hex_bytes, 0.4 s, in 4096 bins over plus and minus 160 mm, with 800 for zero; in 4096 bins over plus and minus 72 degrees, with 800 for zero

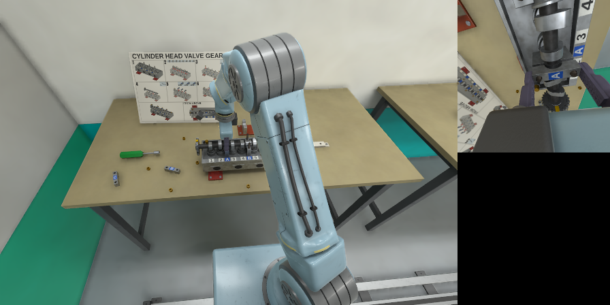R -13 539 544, 0 100 1, 8 1 -100, 62. Base. Camera 672, 0 76 64, 100 0 0

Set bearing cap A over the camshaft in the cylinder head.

7FF80083C800800800453800800800
